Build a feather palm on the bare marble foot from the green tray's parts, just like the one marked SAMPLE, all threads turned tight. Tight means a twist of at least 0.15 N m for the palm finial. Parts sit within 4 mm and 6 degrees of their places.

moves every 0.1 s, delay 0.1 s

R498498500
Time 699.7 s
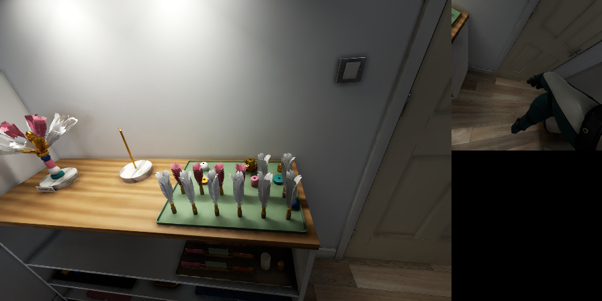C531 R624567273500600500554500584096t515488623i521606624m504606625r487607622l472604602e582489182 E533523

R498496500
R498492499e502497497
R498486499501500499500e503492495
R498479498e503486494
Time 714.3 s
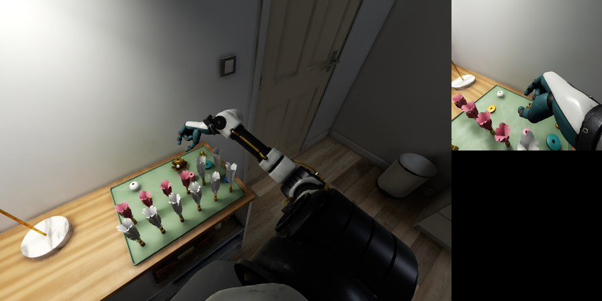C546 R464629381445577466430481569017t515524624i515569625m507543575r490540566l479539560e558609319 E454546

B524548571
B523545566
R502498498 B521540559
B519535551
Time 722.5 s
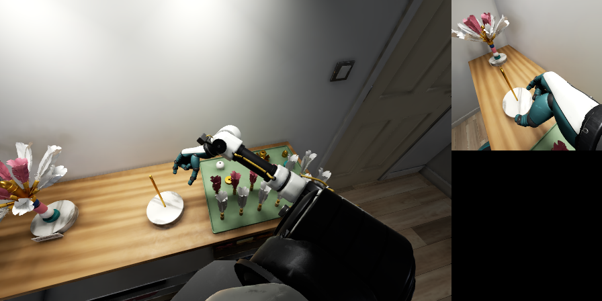C546 R468634351462574444422507562044t515506624i515587626m506544575r490540566l479539560e569610313 E454546

R509485500498499499500
R504492500
hold
hold
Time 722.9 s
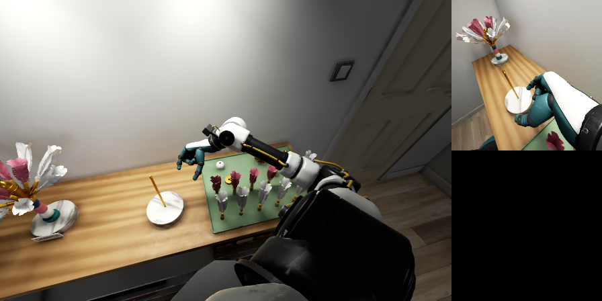C546 R471630351463573443422509562044t515506624i515587626m506544575r490540566l479539560e573603316 E454546

hold
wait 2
R498499500
hold
hold
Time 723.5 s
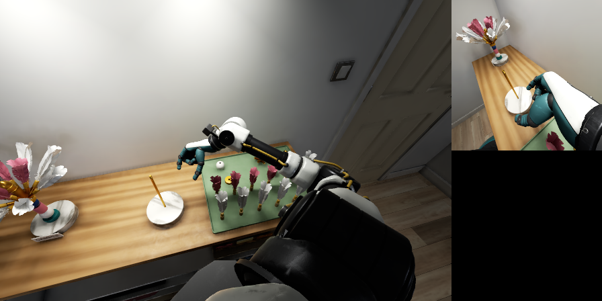C546 R471630351463573443422509562044t515506624i515587626m506544575r490540566l479539560e573604316 E454546

hold
B499499501
B496496503
B492492505
B487488508
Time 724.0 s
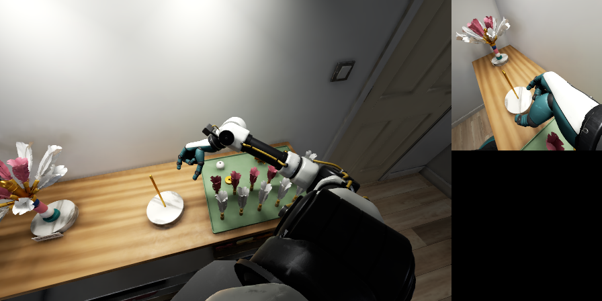C546 R472631351463573443422509562044t515506624i515587626m506544575r490540566l479539560e575604316 E454546

B483484510
B479480513
B476477515
B474474517
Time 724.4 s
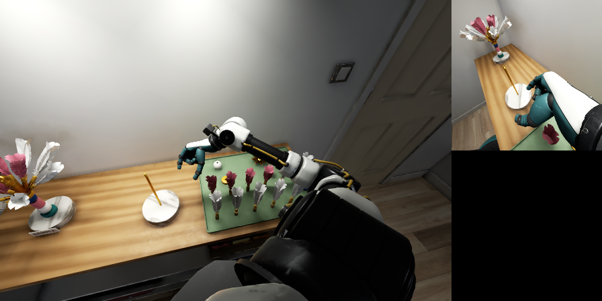C546 R472631352463573443422509562044t515506624i515587626m506544575r490540566l479539560e575603317 E454546

B472471518
B470470519
B468469520
B468469521
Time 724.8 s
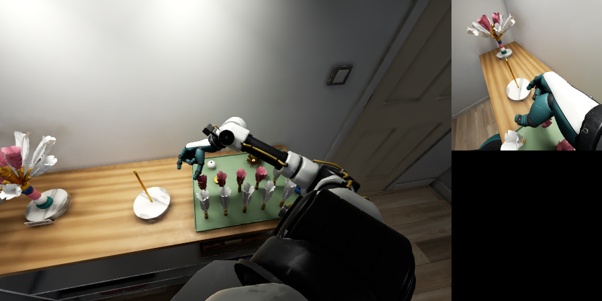C546 R471631351463573443422509562044t515506624i515587626m506544575r490540566l479539560e575604316 E454546

B469469520
B469470519
B470471519
B473473518
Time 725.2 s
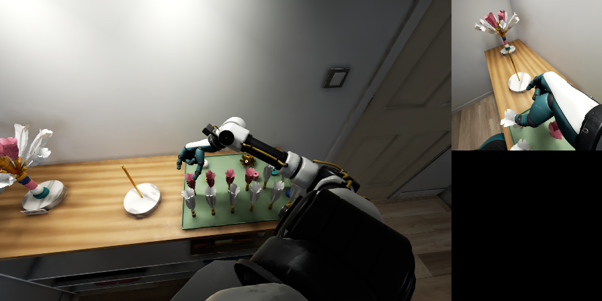C546 R471630351463573443422509562044t515506624i515587626m506544575r490540566l479539560e574604317 E454546

B476476516
B479479513
B482482511
B486486509
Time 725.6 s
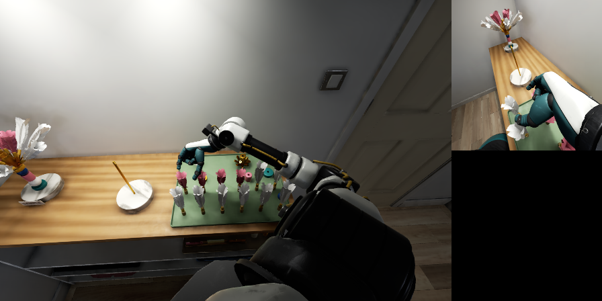C546 R471630351463573443422508562044t515506624i515587626m506544575r490540566l479539560e572604316 E454546

B490491507
B494495504
hold
hold
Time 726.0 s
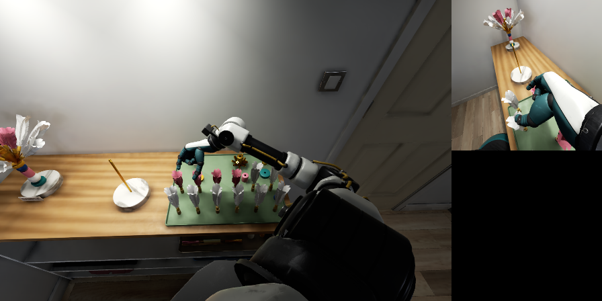C546 R470630351463573443422508562044t515506624i515587626m506544575r490540566l479539560e572604316 E454546

hold
hold
hold
hold
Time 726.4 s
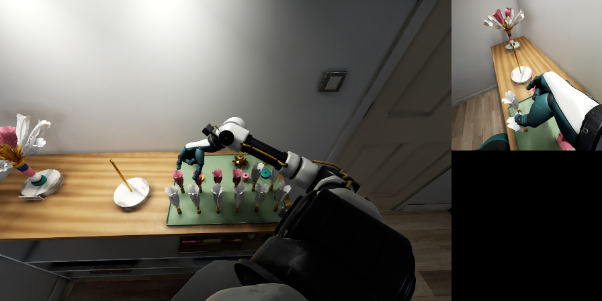C546 R471630351463573443422509562044t515506624i515587626m506544575r490540566l479539560e573604316 E454546

hold
hold
hold
R504501503
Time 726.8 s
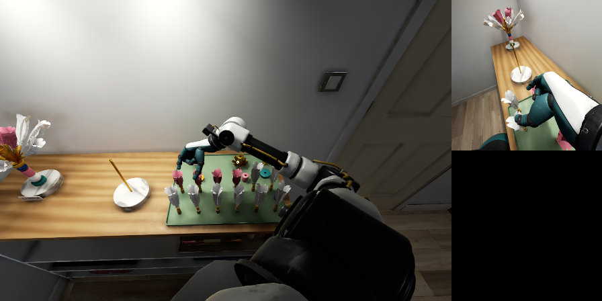C546 R471630351463573443422509562044t515506624i515587626m506544575r490540566l479539560e573604316 E454546

R510503509500501499500
R520506517501503499500
R528509523501504498500
R536512528501504498500
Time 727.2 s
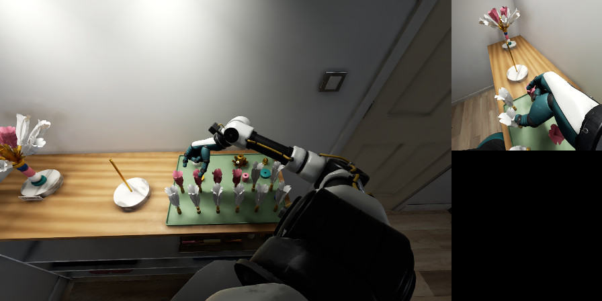C546 R479633358462574445424509564044t515506624i515587626m506544575r490540566l479539560e579595319 E454546

R539513530501504498500
R542514531501505498500
R542514530502506498500
R543514528502506497500
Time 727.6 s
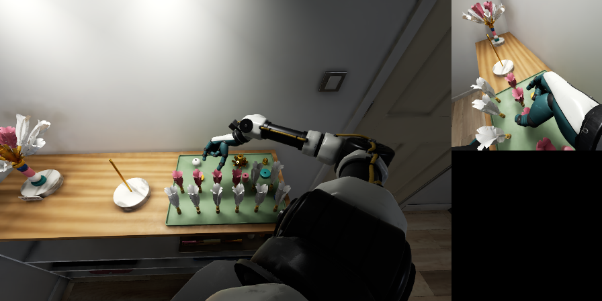C546 R496640371460576448429510570044t515506624i515587626m506544575r490540566l479539560e585580322 E454546

R544515527502506497500
R544517525503507498500
R545519522504507498500
R545521518504507498500
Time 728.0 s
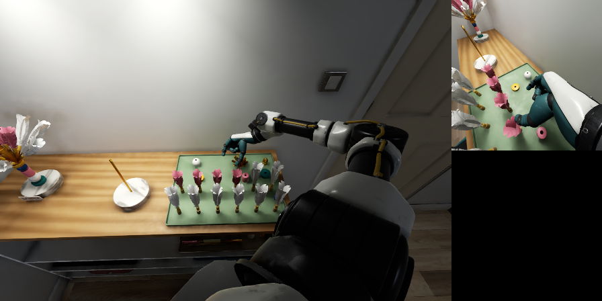C546 R517649383458579457437509577044t515506624i515587626m506544575r490540566l479539560e587573323 E454546

R545523515504506499500
R545525512504506499500
R545525509504507499500
R547526505504507498500
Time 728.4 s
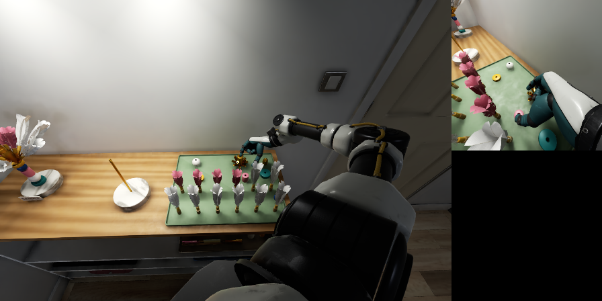C546 R534659389455582464444505583044t515506624i515587626m506544575r490540566l479539560e588576321 E454546

R547525503504507498500
R543523501504506499500
R537519500504505499500
R527513499503504499500
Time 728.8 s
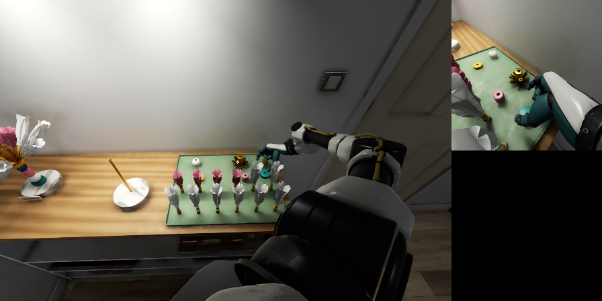C546 R552669391453584473452501588044t515506624i515587626m506544575r490540566l479539560e588582318 E454546

R517507498502503499500
R508502498
hold
hold
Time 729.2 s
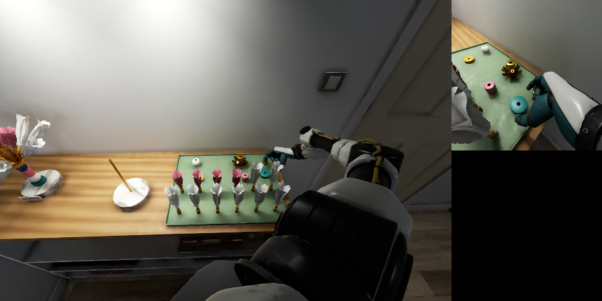C546 R557672391453585476454500589044t515506624i515587626m506544575r490540566l479539560e588584318 E454546

hold
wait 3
R498496499
hold
hold
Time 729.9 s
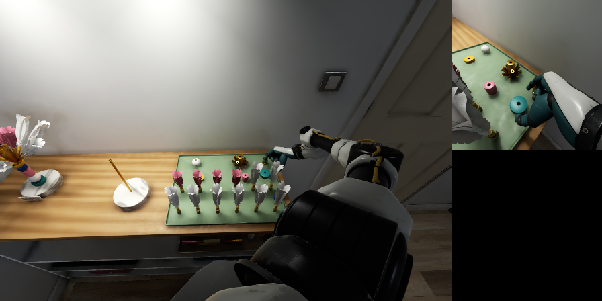C546 R557671391453585476454500589044t515506624i515587626m506544575r490540566l479539560e588583318 E454546

hold
R497502498t500501500i500499500
R495507498
R493513498
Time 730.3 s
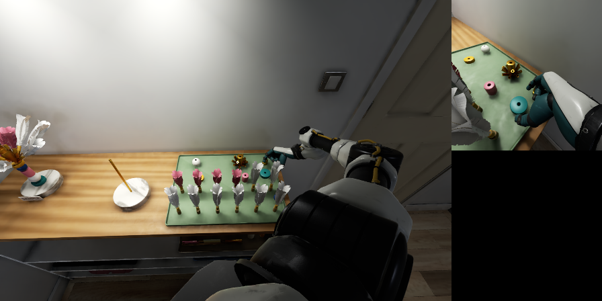C546 R556674391453585476454500589043t515507624i515586626m506544575r490540566l479539560e587585317 E454546

R492517498t500501500
R491519497500499500500
R492517497
R494512498
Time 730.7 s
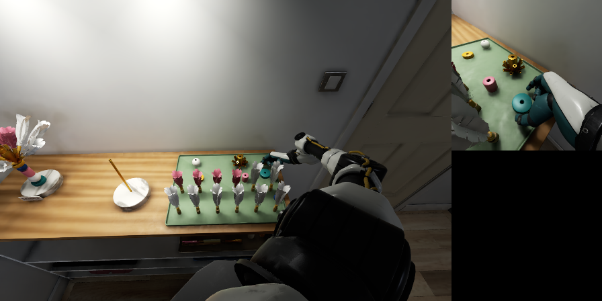C546 R553681390453585475453500588043t515508624i515586626m506544575r490540566l479539560e581595317 E454546

R496506498
R497501498
hold
hold
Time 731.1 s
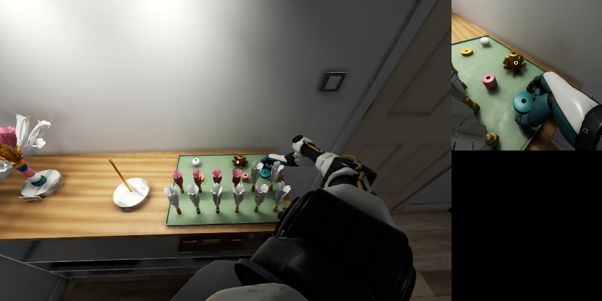C546 R553683390453585475453500588043t515507624i515586626m506544575r490540566l479539560e579596317 E454546

hold
hold
hold
Rt500505501i500496500
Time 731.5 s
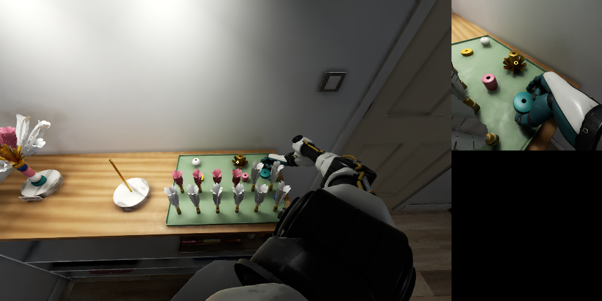C546 R553683390453585475453500588043t515507624i515586626m506544575r490540566l479539560e579596317 E454546

Rt500505500
hold
Ri500495500
Rt499504500
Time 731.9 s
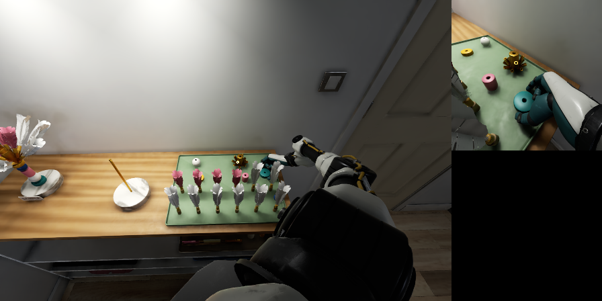C546 R553683390453585475453500588038t516511624i515584625m506544575r490540566l479539560e579596317 E454546

Ri500495500
Rt499504500i500495500
Rt499504500i500495500
Rt499504500i500495500
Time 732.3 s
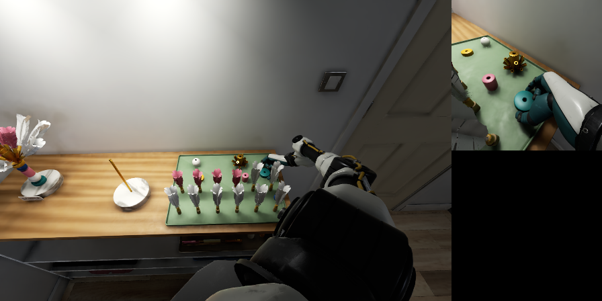C546 R552683390453585475453500588033t516514624i516579626m506544575r490540566l479539560e579596317 E454546

Rt499504500i500495500
Rt499499500i500499500
Rt499504500i500496500m501499499r500500499
Rt499507499i500493499m501500497r500500497l500500497
R499496498
R497492498t499508499i500492499m500500497r500500497l501500497
R491483499500499500500t500508499m500500497r500500497l501501498
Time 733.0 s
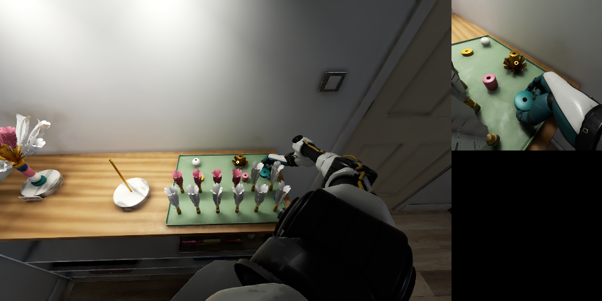C546 R552682390453585475453500588031t515515624i515577625m507544571r490540563l479539557e580595317 E454546

R483475499499498500500
R471470498498496500500m500500497r500500497l500500498
R460469498497496500500m500500497r500500497l500500498
R453471499498496500500
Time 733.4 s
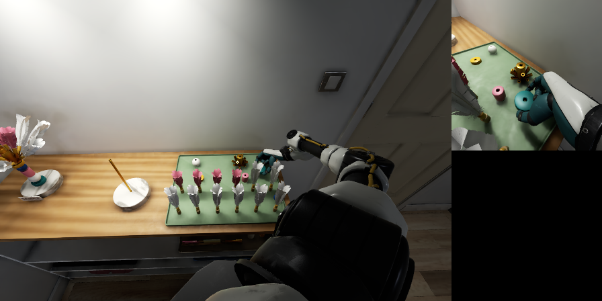C546 R541672390454584471449502586030t515515624i515577625m507544568r490540560l479540554e586587317 E454546

R450474499498495501500m500500497r500501498l500501498
R447477498499495501500
R447479497499496501500
R447480495499497501500m500501499r499501499
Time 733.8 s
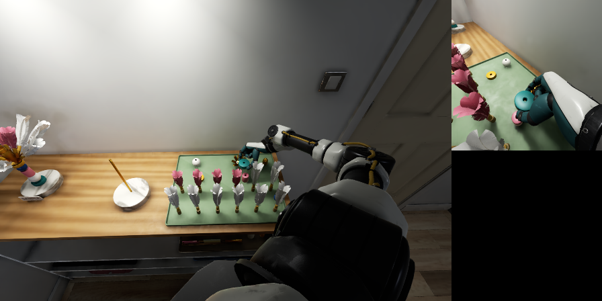C546 R521663389456583466443504582030t515515624i515577625m507544565r490541558l479541553e584589318 E454546

R446480495500498501500
R447480494500498501500
R447480493500498501500
R447481493
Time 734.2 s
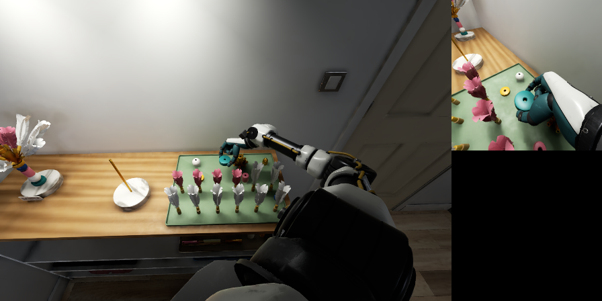C546 R499655387456582464441503580031t515515624i515577625m507545565r490542558l478541552e576599317 E454546

R447481492501499501500
R446480491
R447480490501498500500
R448480490
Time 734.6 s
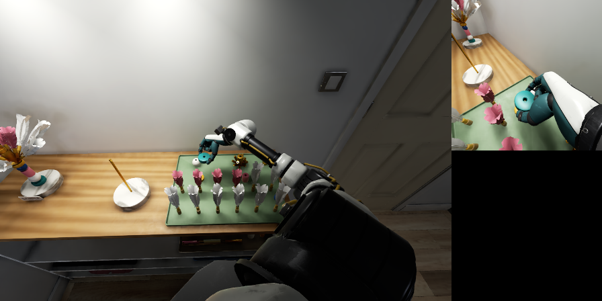C546 R477647383456582464439502579031t515515624i515577625m507545565r490542558l478541552e561611316 E454546

R448480490501499500500
R448480490502500500500
R448479489
R448478488501500499500
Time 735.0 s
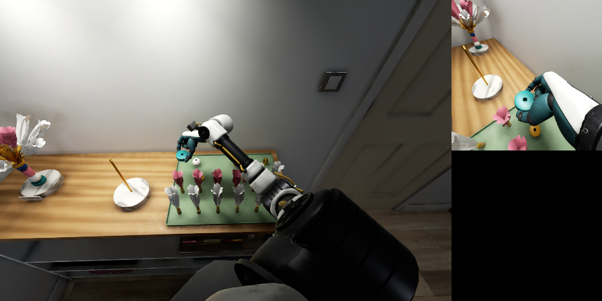C546 R455639380456583465439501579031t515515624i515577625m507545565r490542558l478541552e538619314 E454546

R449479488501500499500
R449479487
R449478487502500500500
R449477487
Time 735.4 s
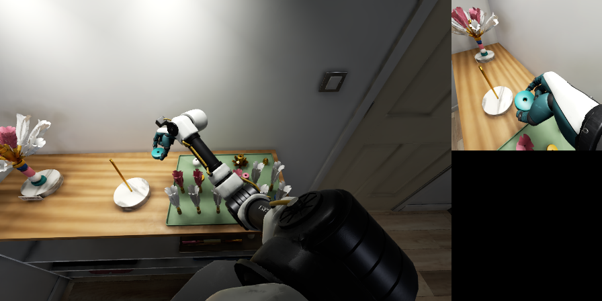C546 R434631375457583466439501579031t515515624i515577625m507545565r490542558l478541552e514619311 E454546

R451478486501500499500
R454479487501500499500
R459481488502500499500
R470485491
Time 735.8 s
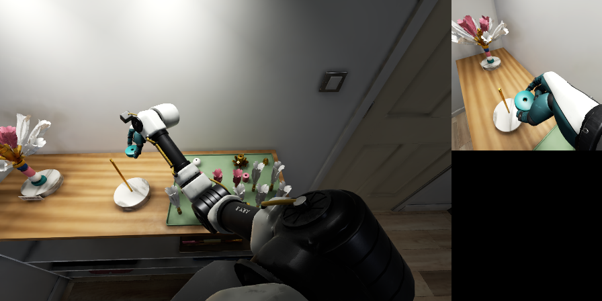C546 R415623371458585467439500579031t515515624i515577625m507545565r490542558l478541552e494613307 E454546

R480489493
R491494496
hold
Rt502508499r500501500
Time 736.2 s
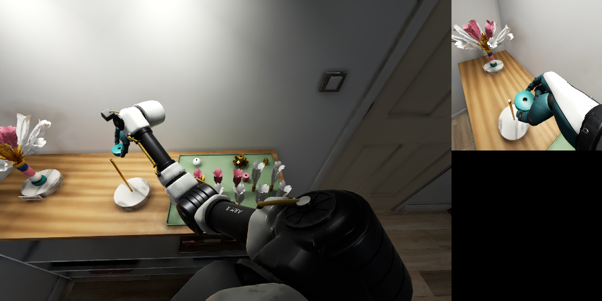C546 R410621369458585468439500579031t515515624i515577625m507545565r490542558l478541552e489610306 E454546

hold
hold
hold
hold
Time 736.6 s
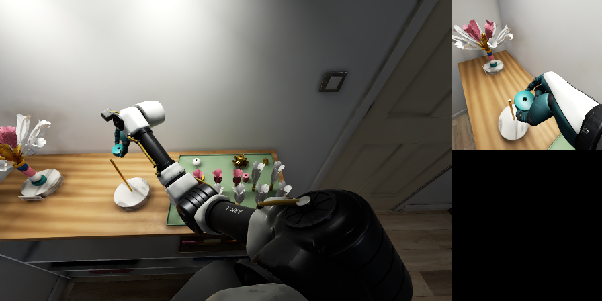C546 R410621369458585468439500579031t517515624i515577625m507545565r490542558l478541552e490610306 E454546

Rt499507500
hold
R501499499
hold
R501499498
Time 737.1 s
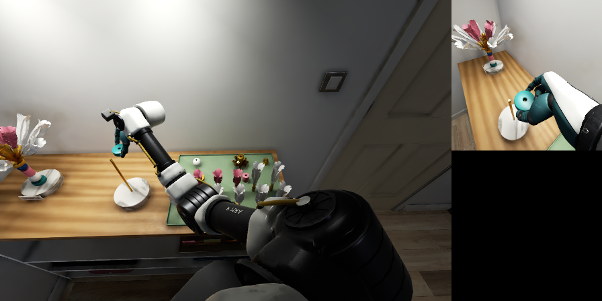C546 R410621369458585468439500579031t516515625i515577625m507545565r490542558l478541552e490610306 E454546

hold
hold
R498498497
R495498494500500499500
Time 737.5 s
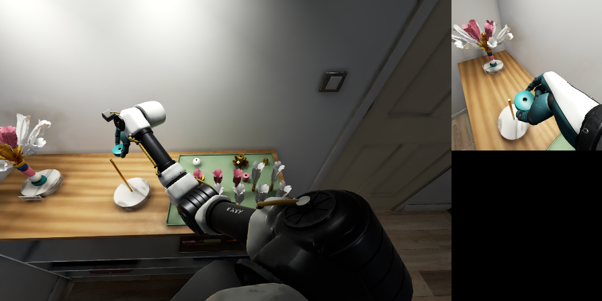C546 R410621369458585468439500579031t516515625i515577625m507545565r490542558l478541552e490611305 E454546

R491497490
R489497487
R487498486
R487499486500500499500
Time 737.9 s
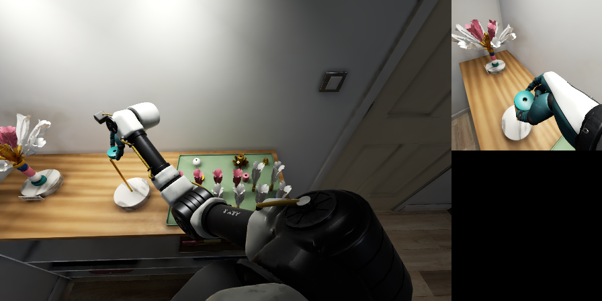C546 R406621365459585468439500579031t516515625i515577625m507545565r490542558l478541552e486610302 E454546

R489500488
R493502492
R497504496
R499505498
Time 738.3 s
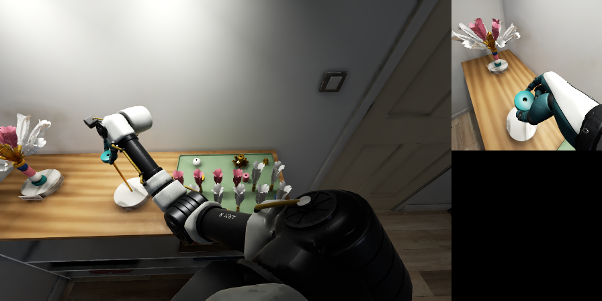C546 R402622362460585467439501579031t516515625i515577625m507545565r490542558l478541552e484610300 E454546

R500508498
R500511498
R500518498
R500525499
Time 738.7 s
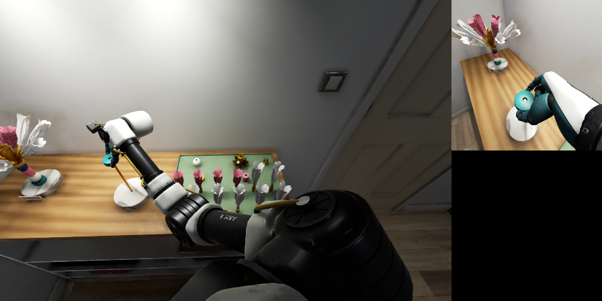C546 R402628362459585467439501579031t516515625i515577625m507545565r490542558l478541552e485611299 E454546

R501533499
R501536499
R501537498
R500537498
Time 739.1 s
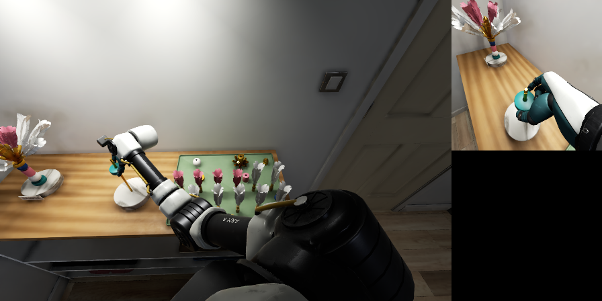C546 R402643362460585467438501579031t516515625i515577625m507545565r490542558l478541552e488614297 E454546

R500538498
R500538498
R500537499
R500536499
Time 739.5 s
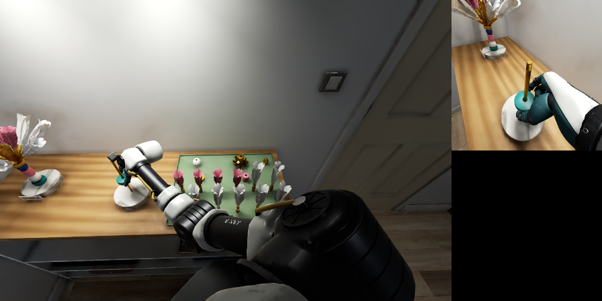C546 R402659362460585467438501579031t516515625i515577625m507545565r490542558l478541552e489615297 E454546

R500535499
R500532498
R500525498
R500518499
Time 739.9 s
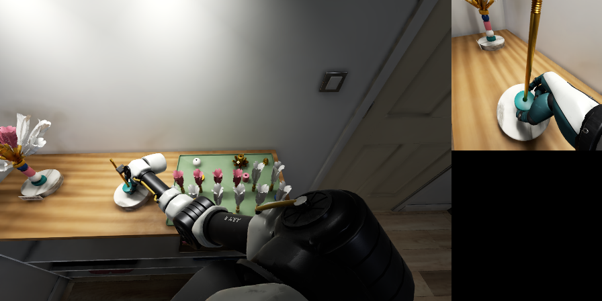C546 R402673362459585467438501579031t516515625i515577625m507545565r490542558l478541552e488613299 E454546

R501510499
R501504499
hold
hold
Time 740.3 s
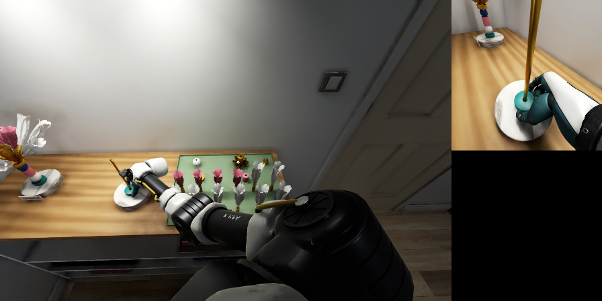C546 R402676362459585467439501579031t516515625i515577625m507545565r490542558l478541552e487612301 E454546

Rt500506499i500495499
R501499499t500502500i500498500
R502496500t500499500i500501500
R504492502t500497500i500503500
R508486505t500495500i500505500
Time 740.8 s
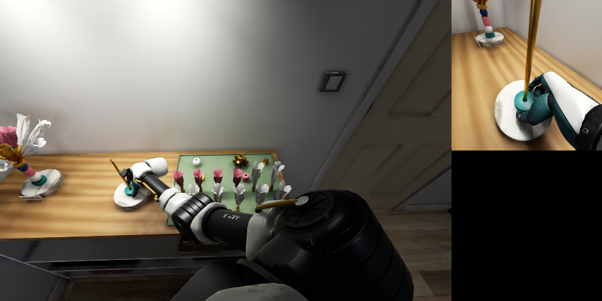C546 R403676362459585467439501579033t516514625i515578625m507545565r490542558l478541552e488613300 E454546

R513481508t500494500i500506500m500499504r500498503l500498502
R521481513500501499500t500497500m500500506r500499505l501498503
R528483519500502499500m500500506l500499505
R536490524501502498500m500500505r500500502
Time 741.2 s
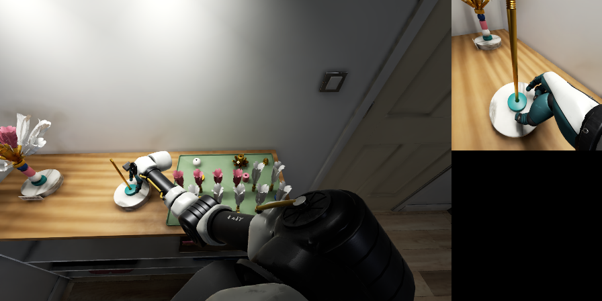C546 R409669367460586468440501580040t516509625i515584625m507544569r490541561l479539555e494616301 E454546

R541494528502503498500m500499504r500500502l500500503
R544499529501503498500t499500500r500500502
R546499529501503498500r500500502l501500502
R547500529502503498500r500500502
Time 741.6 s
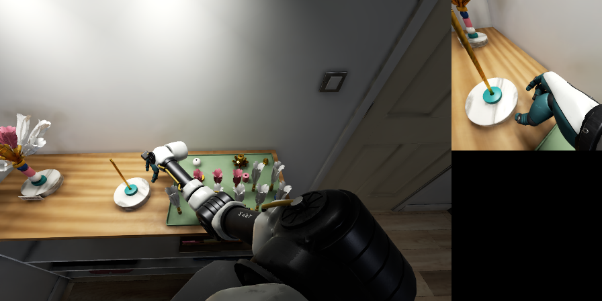C546 R429668381461588471443502582040t515509625i515584625m507543574r490541564l478539559e505618307 E454546

R546500528502504498500
R546500528502504498500r500499501
R546500528502503498500r500499501
R547499528502503498500
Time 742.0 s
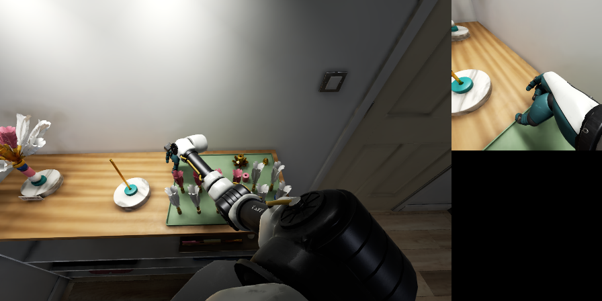C546 R446669392462589475447501585040t515509625i515584625m507543574r490540566l479539560e517618314 E454546

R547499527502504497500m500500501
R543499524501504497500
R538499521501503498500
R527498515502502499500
